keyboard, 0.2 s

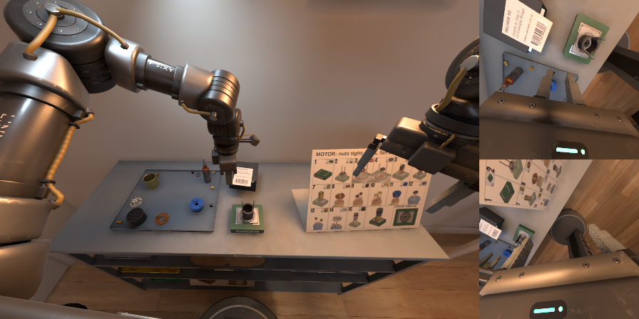R 299 249 195, 0 100 0, 70 0 -71, 110. L -36 409 358, 0 100 -1, 10 -1 -100, 26. Base. Camera 588, 0 67 74, 100 0 0

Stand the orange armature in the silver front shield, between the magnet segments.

L> a29 r2 w34 e1
